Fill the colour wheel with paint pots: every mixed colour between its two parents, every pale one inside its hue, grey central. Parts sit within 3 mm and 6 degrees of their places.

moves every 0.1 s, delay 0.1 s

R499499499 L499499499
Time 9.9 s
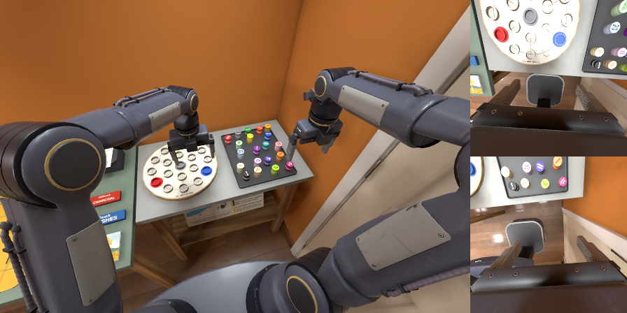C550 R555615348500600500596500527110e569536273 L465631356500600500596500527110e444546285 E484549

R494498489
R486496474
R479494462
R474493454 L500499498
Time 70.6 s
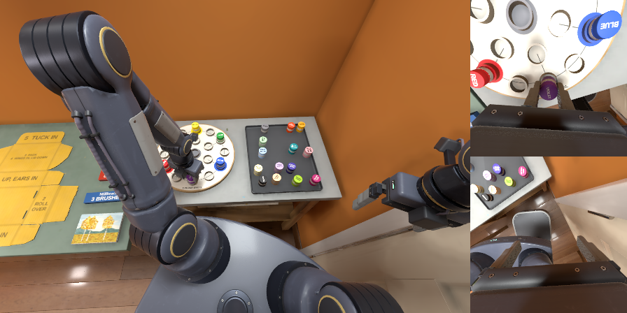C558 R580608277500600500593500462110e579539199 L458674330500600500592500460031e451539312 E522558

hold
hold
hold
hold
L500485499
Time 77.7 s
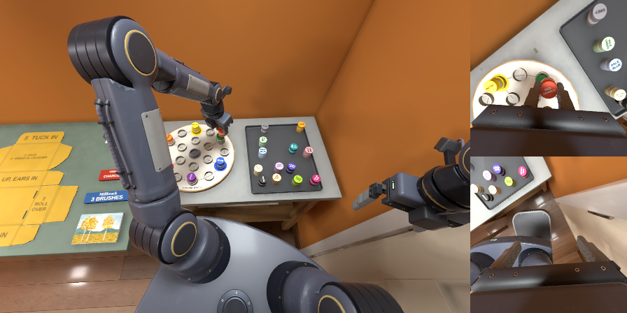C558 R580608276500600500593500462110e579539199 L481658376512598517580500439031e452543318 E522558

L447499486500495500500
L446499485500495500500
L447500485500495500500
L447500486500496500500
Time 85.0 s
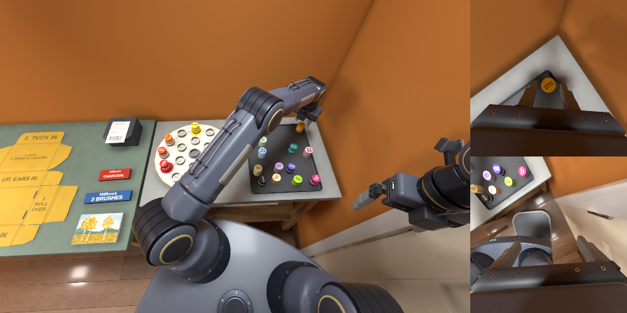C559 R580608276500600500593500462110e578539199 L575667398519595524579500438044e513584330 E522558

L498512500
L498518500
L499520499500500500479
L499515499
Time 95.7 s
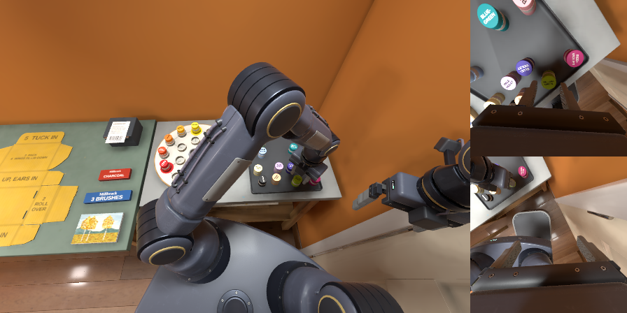C558 R580608277500600500593500462110e578539199 L559670329500600500567500426044e512555305 E522558

L498521499500500500479
L498515499
L499507499
hold
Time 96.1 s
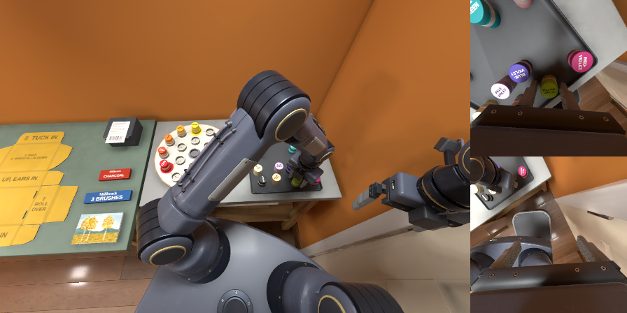C558 R580608277500600500593500462110e578539199 L559677329500600500567500426044e514558307 E522558

hold
L499499500500500500468
hold
hold
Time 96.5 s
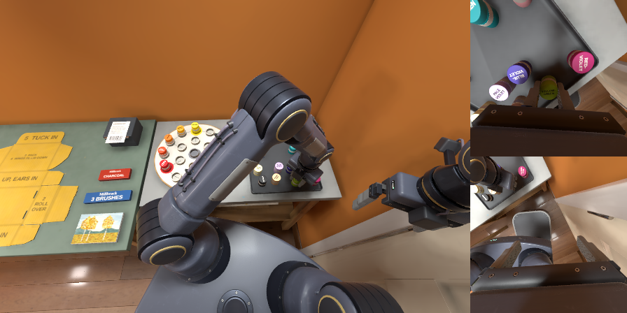C558 R580608276500600500593500462110e578539199 L559678329500600500567500426031e515559307 E522558

hold
L499487499
L498473500
L492462504500499500500
L484460510500498500500
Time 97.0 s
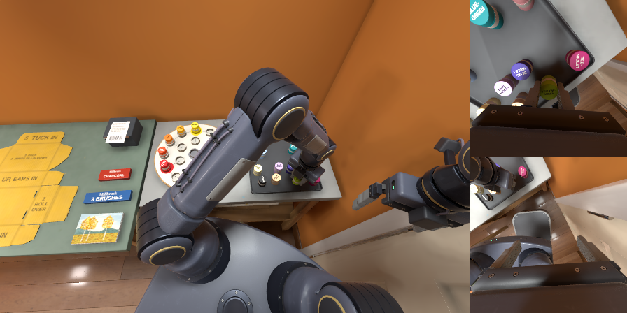C558 R580608276500600500593500462110e578539199 L559670329500600500567500426031e510553305 E522558

L472469519500497500500
L460484526500496500500
L456494529500495500500
L455498530500495500500
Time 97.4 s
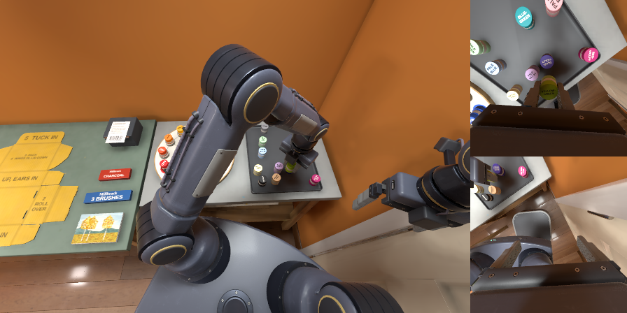C558 R580608277500600500593500462110e578539199 L545659339500600500571500430031e497546308 E522558

L455499530500495500500e477495511
L453499530500494500500
L455499529500494500500
L454500531500494500500
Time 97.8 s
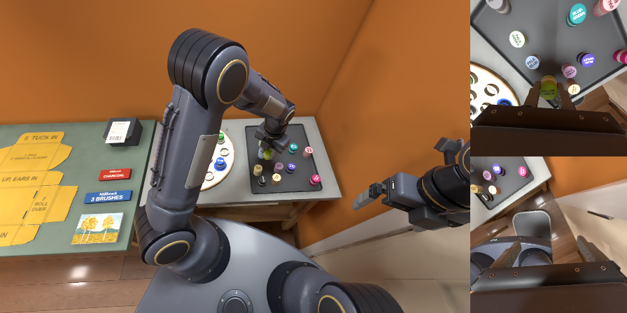C558 R580608276500600500593500462110e578539199 L526659352500600500577500436031e486544314 E522558

L454500531501494500500
L454499531501494501500
L454499531500494501500
L454499530500494500500
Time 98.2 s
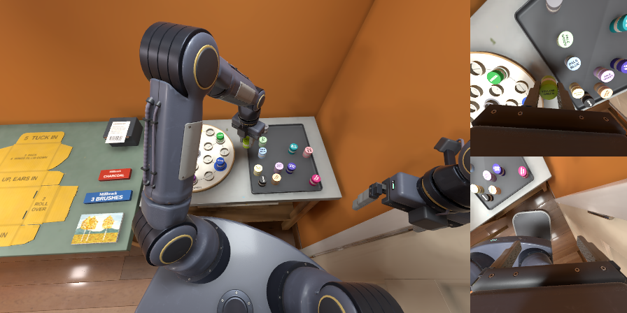C558 R580608276500600500593500462110e578539199 L506659366500600500582500443031e476545320 E522558

L455499530500495500500
L454499530501495500500
L456502529501495500500
L456504529500495500500
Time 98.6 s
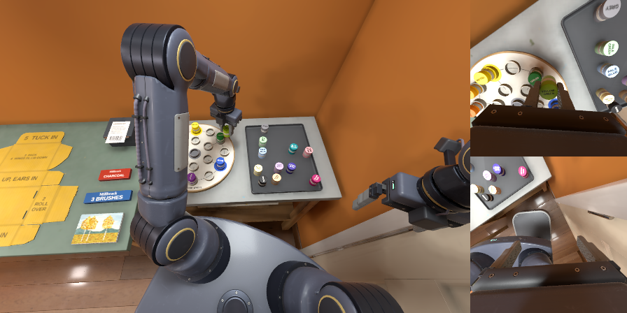C559 R580608276500600500593500462110e579539199 L486659379500600500587500450031e467548325 E522558

L461512526500496500500
L471518520
L483520511501499501500
L493518503
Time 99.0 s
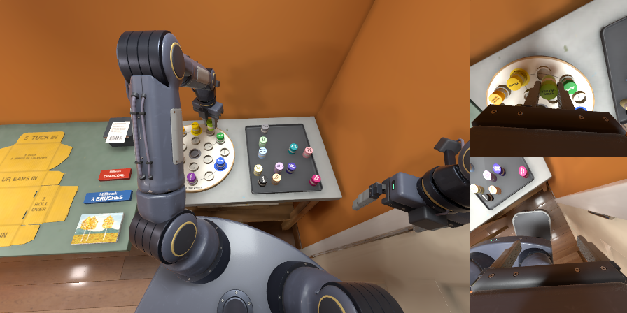C559 R580608276500600500593500462110e579539199 L471665390500600500589500454031e463555332 E522558

L499510500
hold
hold
hold
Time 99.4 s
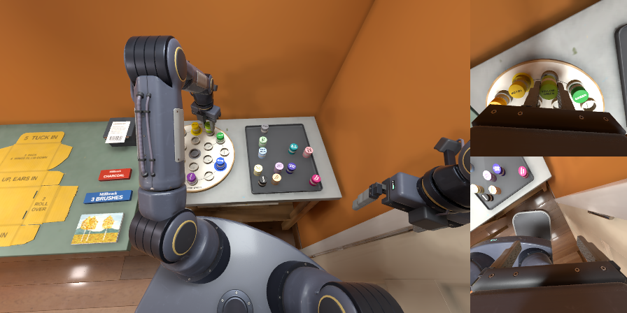C559 R580608276500600500593500462110e579539199 L471669390500600500589501455031e463557334 E522558

hold
hold
L501499498
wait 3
L501503500
